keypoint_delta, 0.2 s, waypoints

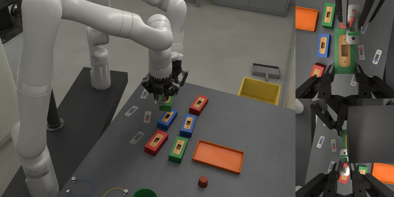R 53 729 899, 6 96 28, 98 0 -22, 23. L 88 776 994, -6 95 -30, -98 1 20, 44. Camera 905, 0 64 77, 100 -1 0

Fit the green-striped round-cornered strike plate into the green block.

R516508517505500499497500502 L497499491509500499490500502
